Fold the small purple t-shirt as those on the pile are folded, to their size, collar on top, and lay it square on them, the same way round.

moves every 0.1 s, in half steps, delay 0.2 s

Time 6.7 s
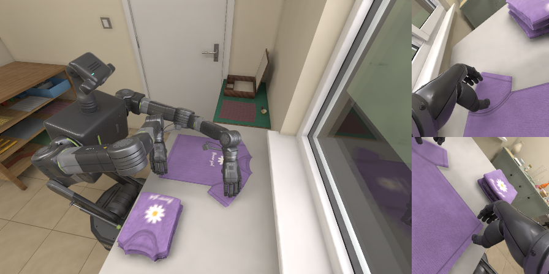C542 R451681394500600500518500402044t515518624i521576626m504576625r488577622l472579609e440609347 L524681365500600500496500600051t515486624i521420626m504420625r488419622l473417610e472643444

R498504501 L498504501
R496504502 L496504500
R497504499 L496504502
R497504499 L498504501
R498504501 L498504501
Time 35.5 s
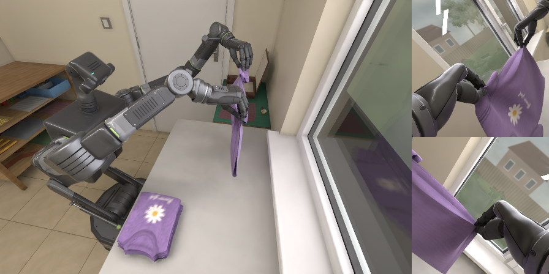C542 R528588374550587505586450510000t515539625i521549625m505550627r488546622l473549610e422587326 L541579448532583454453556568000t518462624i522448626m507452624r488453622l472451609e468612498

hold
hold
hold
hold
hold
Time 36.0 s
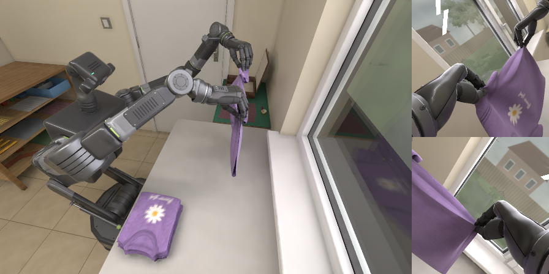C542 R528588374550587505586450510000t515539625i521549625m505550627r488546622l473549610e422587326 L541579448532583454453556568000t518462624i522448626m507452624r488453622l472451609e468612498

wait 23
R498492501501500497500 L498496501
R497484503 L499498503
R499476507500500496500 L501498506499498498500
R500470511500500491500 L500498509
R501464513501500488500 L501498513497498499500
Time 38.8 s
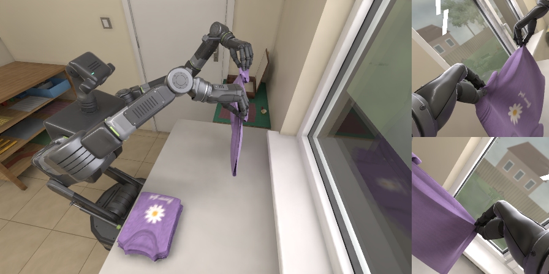C542 R528585374551586505585448509000t514539625i521549625m505550627r488546622l473549610e422586327 L542579448533583454452556567000t518462624i522448626m507452624r488453622l472451609e468612498

R503460512501500488500 L504500514497498497500
R503458512501500488500 L504500514497496497500
R502458514501500488500 L503500512
R501458513501502488500 L503500512497498499500
R503460512501502488500 L503500512497498497500
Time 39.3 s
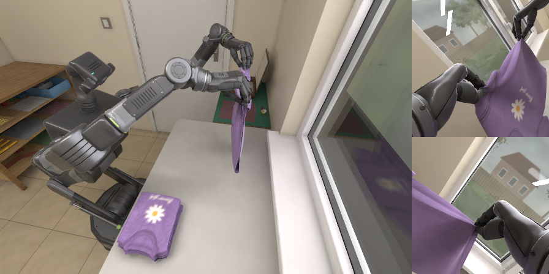C542 R530575379560580507580440509000t514539625i521549625m505550627r488546622l473549610e423583331 L543580452535581453452559565000t518462624i522448626m507452624r488453622l472451609e468613500

R503464512502500490500 L501500513498496496500
R502466510500500491500 L500498511
R499474507501500493500 L501496506499498498500
R497482503500500496500 L500496504e496496506
R497490499501500497500
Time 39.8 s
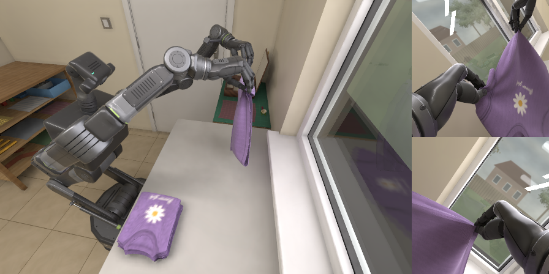C542 R532566382566575507575434508000t514539625i521549625m505550627r488546622l473549610e423581336 L545580455538579452451561563000t518462624i522448626m507452624r488453622l472451609e467615501

hold
hold
hold
hold
hold
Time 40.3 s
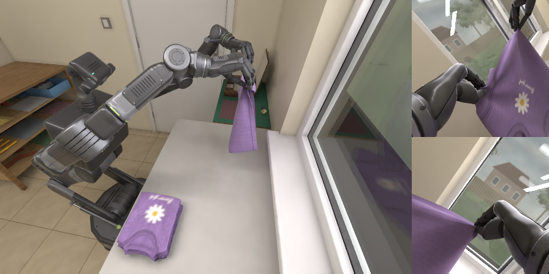C542 R532565382567574507574433507000t514539625i521549625m505550627r488546622l473549610e423581336 L545580456538579452451561562000t518462624i522448626m507452624r488453622l472451609e467614502

L496498495
hold
hold
hold
hold
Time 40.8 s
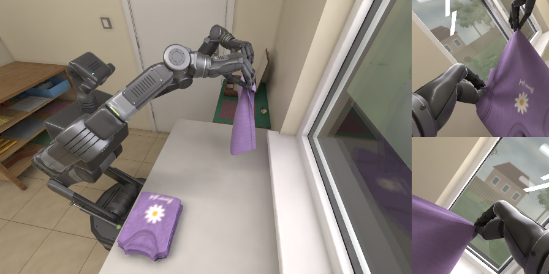C542 R532565382567574507574433507000t514539625i521549625m505550627r488546622l473549610e423581336 L545580455538579452451561562000t518462624i522448626m507452624r488453622l472451609e467614502

hold
hold
hold
hold
hold
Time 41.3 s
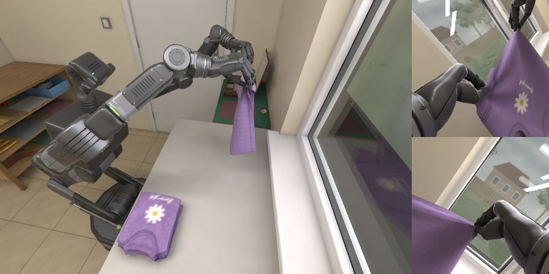C542 R532565382567574507574433507000t514539625i521549625m505550627r488546622l473549610e423581336 L545580455538579452451561562000t518462624i522448626m507452624r488453622l472451609e467614502

hold
hold
hold
hold
hold
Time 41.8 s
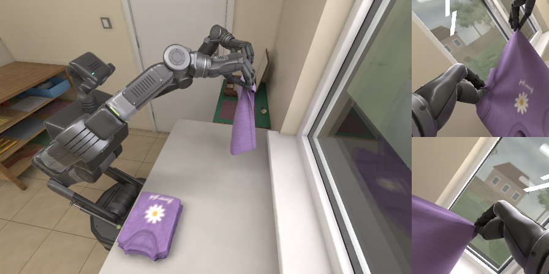C542 R532565382567574507574433507000t514539625i521549625m505550627r488546622l473549610e423581336 L545580455538579452451561562000t518462624i522448626m507452624r488453622l472451609e467614502

hold
hold
hold
hold
hold
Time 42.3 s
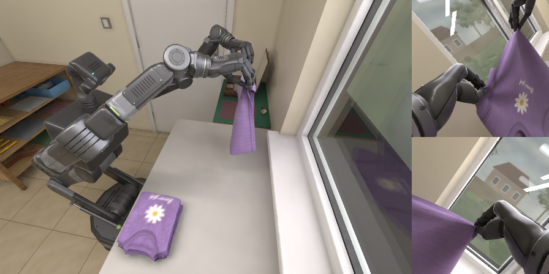C542 R532565382567574507574433507000t514539625i521549625m505550627r488546622l473549610e423581336 L545580455538579452451561562000t518462624i522448626m507452624r488453622l472451609e467614502

hold
hold
hold
hold
hold
hold
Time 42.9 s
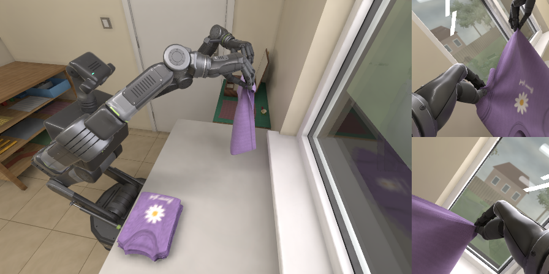C542 R532565382567574507574433507000t514539625i521549625m505551627r488546622l473549610e423581336 L545580455538579452451561562000t518462624i522448626m507452624r488453622l472451609e467614502

hold
hold
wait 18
B500501501
B499507511
B496516527
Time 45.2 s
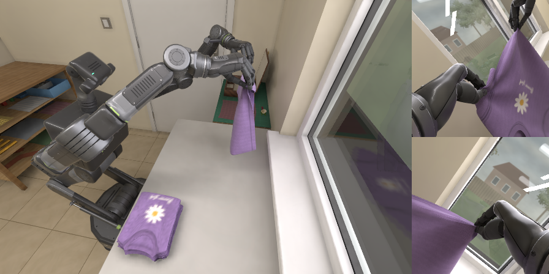C542 R532565382567574507574433507000t514539625i521549625m505551627r488546622l473549610e423581336 L545580456538579452451561562000t518462624i522448626m507452624r488453622l472451609e467614503

B494523539
L496498515497500499500 B494524540
B496518530
hold
hold
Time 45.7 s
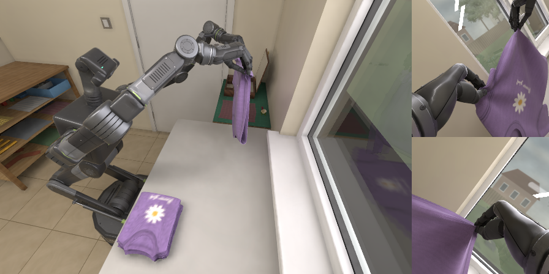C542 R535565416565574515572433517000t514539625i521549625m505551627r488546622l473549610e433581355 L539580490544579456444562555000t518462624i522448626m507452624r488453622l472451609e456615526

hold
hold
hold
hold
hold
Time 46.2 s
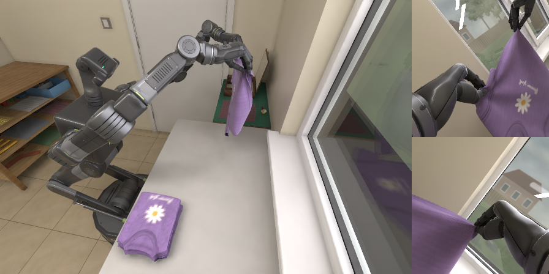C542 R536565412565574516572433516000t514539625i521549625m505551627r488546622l473549610e433581354 L539580487544579457444561556000t518462624i522448626m507452624r488453622l472451609e456615525

hold
hold
hold
hold
R502496499 L500496500
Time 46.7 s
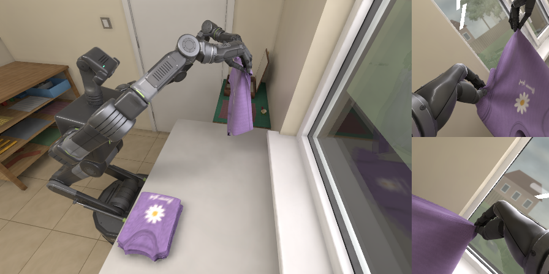C542 R535565414565574515572433516000t514539625i521549625m505551627r488546622l473549610e433581355 L539580488544579457444561556000t518462624i522448626m507452624r488453622l472451609e456615526

R509496496501500497500 L505496496499498498500
R518498492502498495500 L511494491
R524498490501498493500 L517494488497496499500
R529494487500498491500 L521492488497494497500
R534492487502498490500 L524492490496494495500
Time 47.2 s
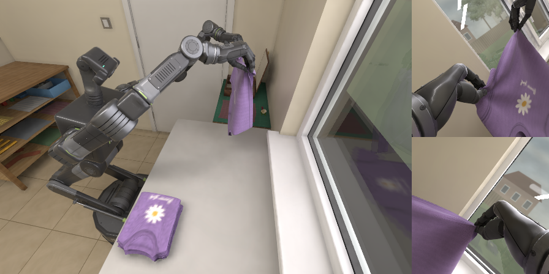C542 R539565413567573516571431517000t514539625i521549625m505551627r488546622l473549610e434582356 L542580488545578457444562555000t518462624i522448626m507452624r488453622l472451609e457614524

R535494489502498490500 L523492488496494495500
R535496489502498490500 L523492488498494496500
R532496488503498492500 L521492488498496496500
R526496491501498493500 L517490488498496496500
R519494494501498493500 L512492493498496496500
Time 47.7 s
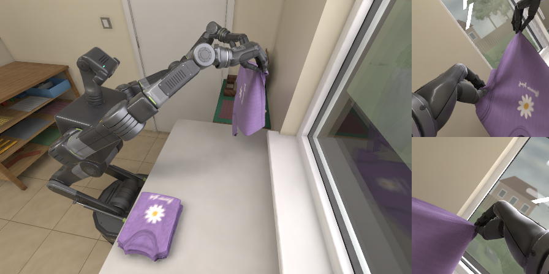C542 R550564411572567519565426517000t514539625i521549625m505551627r488546622l473549610e439587363 L550578485550575457443566549000t518462624i522448626m507452624r488453622l472451609e459612519

R511496495 L507494495
R503496497501500497500
hold
hold
L497498499
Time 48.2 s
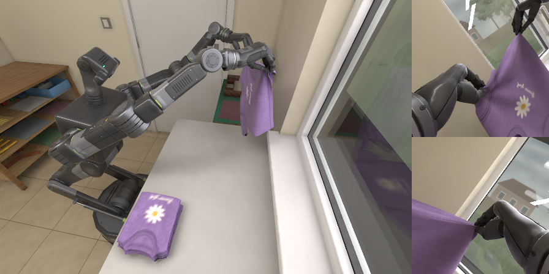C542 R554563410574564520562423517000t514539625i521549625m505551627r488546622l473549610e440589367 L552577484551574457443567548000t518462624i522448626m507452624r488453622l472451609e460611517

hold
hold
hold
hold
hold
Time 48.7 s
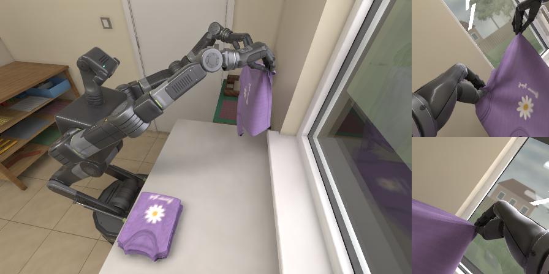C542 R554563410574564520562423517000t514539625i521549625m505551627r488546622l473549610e440589367 L552578484551574457443567548000t518462624i522448626m507452624r488453622l472451609e460611517

R492498497
hold
hold
hold
hold
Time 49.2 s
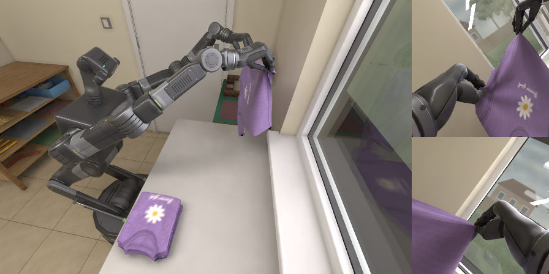C542 R554563410574564520562423517000t514539625i521549625m505551627r488546622l473549610e440589366 L552577484551574457443567548000t518462624i522448626m507452624r488453622l472451609e460611517

hold
hold
hold
hold
hold
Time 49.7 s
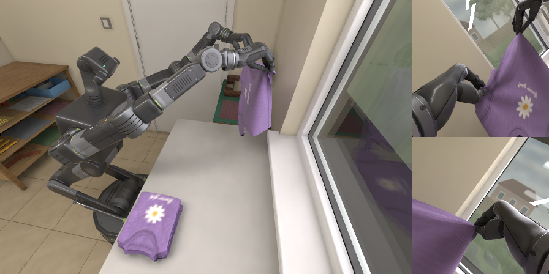C542 R554563410574564520562423517000t514539625i521549625m505551627r488546622l473549610e440589366 L552578484551574457443567548000t518462624i522448626m507452624r488453622l472451609e460611517

hold
hold
hold
hold
hold
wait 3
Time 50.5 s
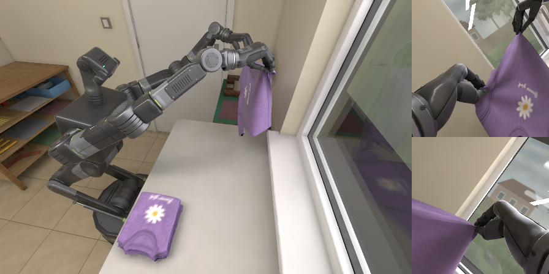C542 R554563410574564520562423517000t514539625i521549625m505551627r488546622l473549610e440589366 L552578484551574457443567548000t518462624i522448626m507452624r488453622l472451609e460611517

R498504496501500502500 L492502497
R501512493499500503500 L487508495501500502500
R503522492498500505500 L481514495502500504500
R504528489499500507500 L475520493504500505500
R502534486498500510500 L472526491504500505500
R500536485498500510500 L469526490504500505500
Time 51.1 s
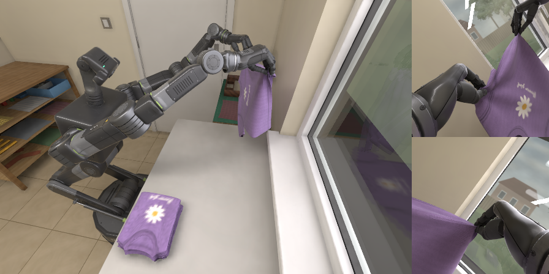C542 R555567409572567519565426517000t514539625i521549625m505551627r488546622l473549610e441590367 L550580483550576458442565549000t518462624i522448626m507452624r488453622l472451609e459615521

R495534483498500510500 L467524490504500505500
R492532482497500508500 L467524489505500507500
R484530483497500508500 L468522486505500507500
R477530482499500507500 L468520486504500505500
R470528482499500507500 L468520486504502505500
